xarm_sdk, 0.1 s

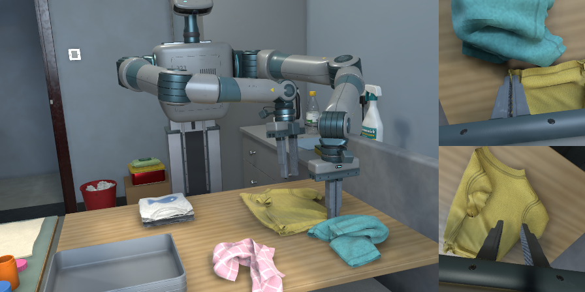R 510 218 89, 17 0 -99, -42 91 -7, 35. L 723 258 17, 0 1 -100, 6 -100 -1, 3. Base. Camera 1679 -245 478, -95 20 -23, 21 98 -5
right.set_servo_cartesian([509.7, 217.7, 88.9, -176.1, 8.9, -154.8])
right.set_gripper_position(235)
left.set_servo_cartesian([722.7, 258.4, 17.1, -179.7, 0.2, 3.7])
left.set_gripper_position(22)
base.move(0.0, 0.0, 0.0)

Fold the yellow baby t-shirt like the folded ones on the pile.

right.set_servo_cartesian([507.0, 255.6, 74.7, -177.7, 10.7, -166.0])
left.set_servo_cartesian([722.8, 258.3, 17.5, -179.6, 0.2, 3.7])
left.set_gripper_position(34)
base.move(0.0, 0.2, 0.0)
